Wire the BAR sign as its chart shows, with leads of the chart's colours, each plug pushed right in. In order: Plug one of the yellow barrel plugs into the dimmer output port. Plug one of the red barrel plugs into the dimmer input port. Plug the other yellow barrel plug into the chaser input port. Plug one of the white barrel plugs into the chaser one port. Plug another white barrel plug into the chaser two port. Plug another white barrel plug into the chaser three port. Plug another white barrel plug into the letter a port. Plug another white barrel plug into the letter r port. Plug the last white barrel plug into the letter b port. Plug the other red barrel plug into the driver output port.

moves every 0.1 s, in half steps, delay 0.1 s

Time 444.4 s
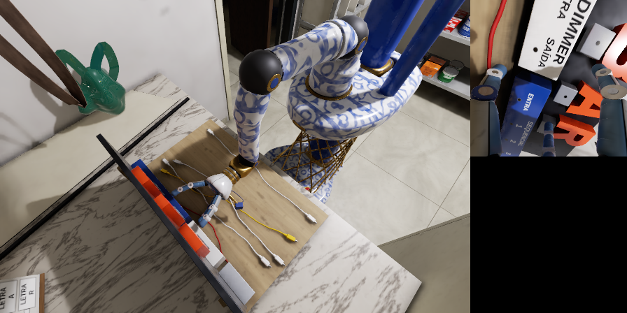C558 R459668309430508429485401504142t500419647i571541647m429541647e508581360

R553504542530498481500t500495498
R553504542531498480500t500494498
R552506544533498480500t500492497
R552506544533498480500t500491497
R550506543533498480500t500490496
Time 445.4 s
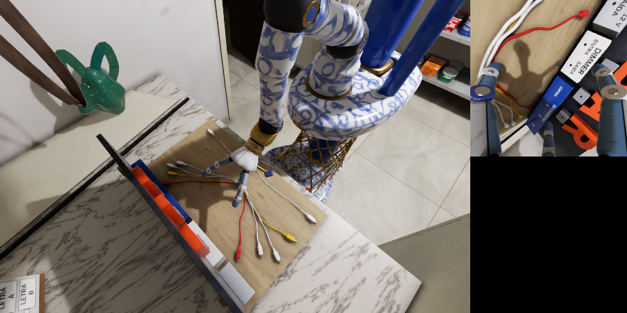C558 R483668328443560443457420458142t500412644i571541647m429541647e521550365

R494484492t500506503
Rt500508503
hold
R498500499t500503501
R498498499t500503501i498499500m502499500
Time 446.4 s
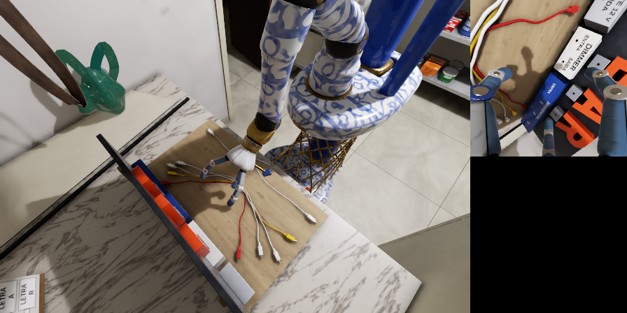C558 R480661324445562444455421458124t500430647i561535647m439535647e525542368

R517518449482502468500t500505500i491495500m509495500
R521530448483500466500t500506500i491495500m509495500
R523534448481500465500t500507500i490494500m509494500
R523534448481502465500t500508500i490494500m510494500
R523536446481500465500t500508500i490494500m510494500
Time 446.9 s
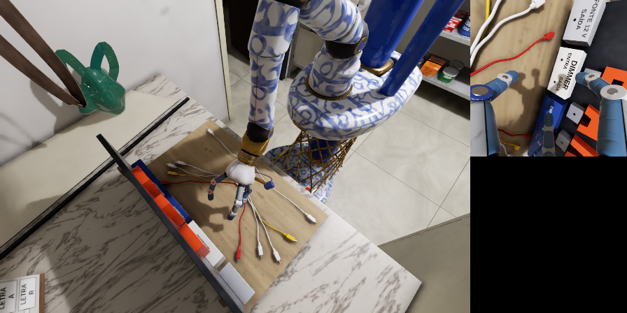C558 R485666310462565435433432471096t500440647i547527647m453527647e518546372

R523536446479500465500t500508500i490494500m510494500
R523536448478500467500t500508500i489494500m511494500
R521532454481500470500t500508500i489494500m511494500
R517528461485500473500t500511500i489494500m511494500
R514520471489500480500t500512500i489493500m511494500
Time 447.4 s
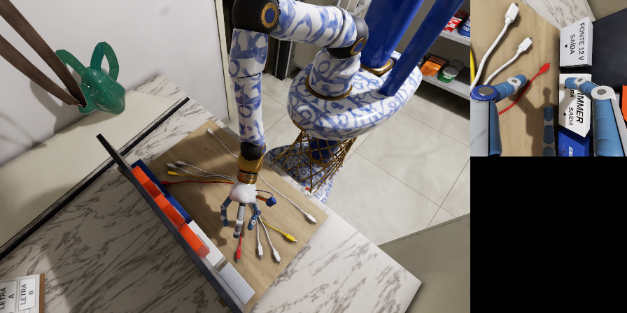C558 R491675295480562424415451483064t500453647i531518647m468518647e504561377

R509512482491500487500t500512500i495497500m505497500
R505506491t500513499i494497499m506497499
Rt500513499m504498499
Rt500503499i494497498m506497498
Rt500510496i483490492m517490492
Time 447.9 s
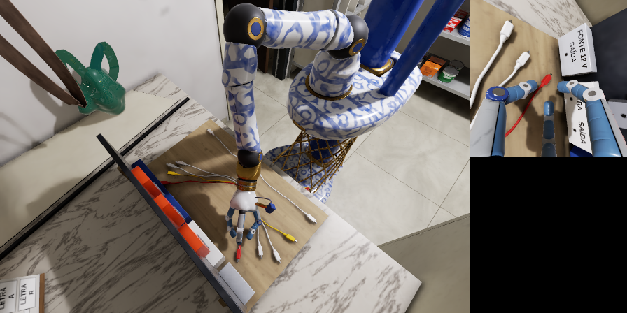C558 R493677291486559420410459486034t500472646i521512647m479512647e500569379

Rt500503500i500500501m500500501
Ri504502502m496502502
Rt500498502i507504503m494504503
Rt500500501i504502501m497502501
hold
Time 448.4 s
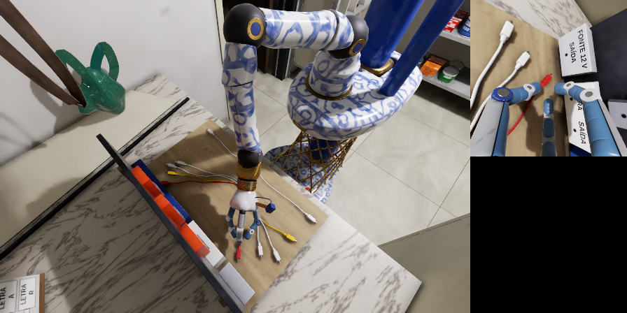C558 R494677291486559420410459485026t500477646i517510646m483510646e500569379

hold
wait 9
R498502491
R497504481
R495506467
R492510460500498500500
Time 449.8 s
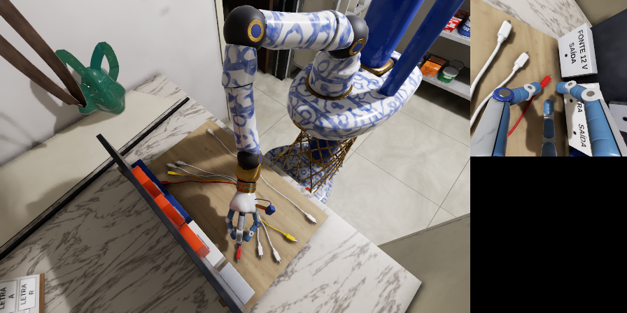C558 R493678289486559420410459485028t500478646i519511646m482511646e500570378

R493516467
R494522476
R497522487
R499520496
hold
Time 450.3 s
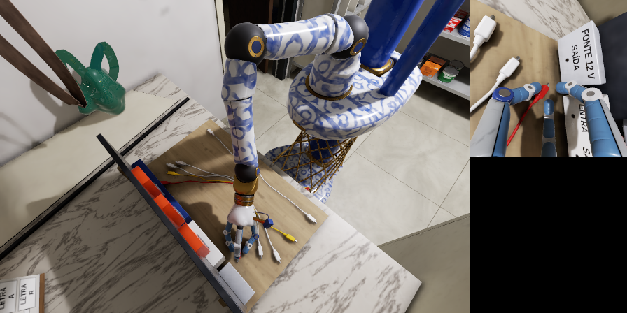C558 R492683281487559420410459484028t500478646i519511646m482511646e500576374

R499504502
hold
hold
R499504502t500504500i496497500m504497500
R499506502t500510500i491495500m509494500
R498508501t500501500i498499499m502499499
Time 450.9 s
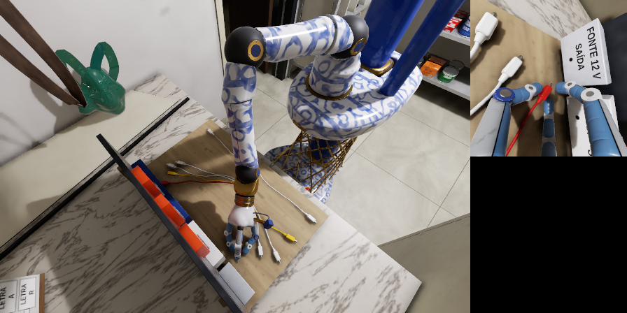C558 R492684281487558420410459485023t500481646i517510647m483510647e500578374

Rt500506498i491495496m509495496
Rt500510495i485492492m515491491
R499502502500498500500t500515493i482489489m519488489
R505490504498496499500i487493492m515488490e501490502
R513476506498494499500t500511495i494496496m512488492e499482510
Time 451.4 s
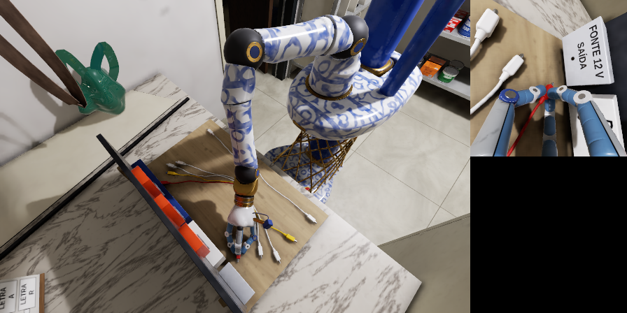C558 R492685281488558420410459484005t500487645i505503641m490508645e499579374

R523456508496486501500t500508496i499499499m509489493e494470529
R535442516491482502500i499499500e487470546
R556442524485480500500t500509495i498499499m510488492e486474548
R576456532482478499500t500511495i496498498m512487491e489484540
R588474535482474499500t500513493i494497496m514485489e486504535
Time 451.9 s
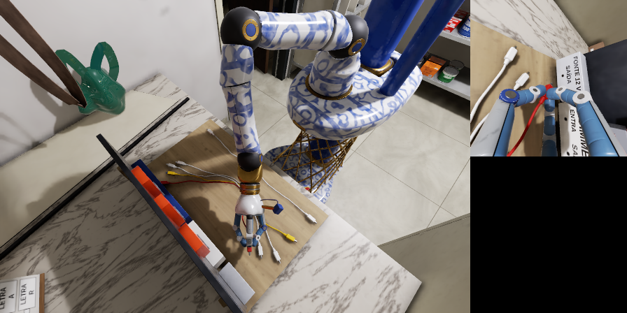C558 R502672286499551414413457475004t500487645i504502641m490508645e498571382

R592490536485470500500i493497496
R581498531492466500500m514485489
R566500525500462500500m514484489
R552502521506460502500
R545502517508462502500
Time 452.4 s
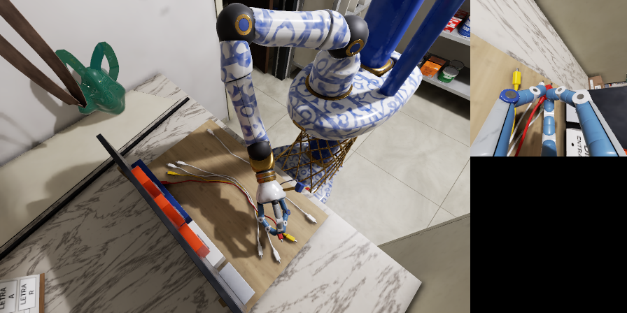C558 R524670294523546414424454455004t500487645i503502641m489507645e495573389

R542506514508462502500
R538512513510462503500t500514493i495497497m515484488
R537524515510462503500
R536534512510466503500
R530542511507472504500t500512493i499499499m512485490
